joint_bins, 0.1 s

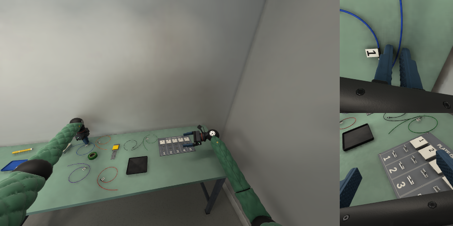R joints 14 24 -3 100 -92 76 -61, 769 -231 128, 28 90 -34, 96 -29 0, 110. L joints 60 31 -39 32 -131 84 78, 991 597 13, 0 0 -100, 100 -6 0, 12. Torso joints 826. Base. Camera 155 -13 758, 84 -14 -52, -16 -99 0

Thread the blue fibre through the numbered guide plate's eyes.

128 128 128 128 128 128 128 255 128 128 128 128 128 128 128 37 128 128 128 128
